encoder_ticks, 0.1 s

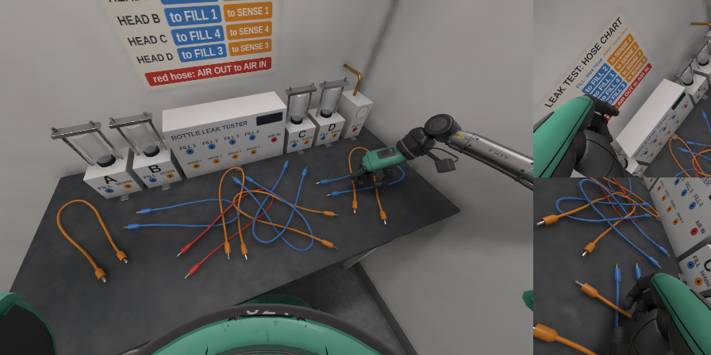R joints 54 68 -60 90 -74 71 116, 446 -311 892, -10 -7 -99, 21 97 -9, 13, tips 17 27 107, 17 67 108, 7 44 74, -10 40 66, -21 39 60. L joints 120 36 -59 98 84 -115 59, 414 116 1368, 0 0 -100, -100 0 0, 72, tips 15 12 123, 15 -106 124, 6 -44 74, -10 -40 66, -22 -39 60. Torso joints 299. Base. Head 0 47. Camera 110 0 1349, 63 0 -78, 0 -100 0
2663,2817,1364,3070,1211,2853,3366,13,17,27,107,17,67,108,7,44,74,-10,40,66,-21,39,60,3417,2455,1374,3166,3007,737,2719,72,15,12,123,15,-106,124,6,-44,74,-10,-40,66,-22,-39,60,299,0,0,2048,2049,2583

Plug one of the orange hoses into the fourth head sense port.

2650,2774,1358,3002,1292,2913,3410,13,17,26,106,17,67,107,6,43,74,-10,40,66,-21,39,60,3416,2455,1374,3167,3007,737,2719,72,15,12,123,15,-106,124,6,-44,74,-10,-40,67,-21,-39,60,300,0,0,2048,2049,2583
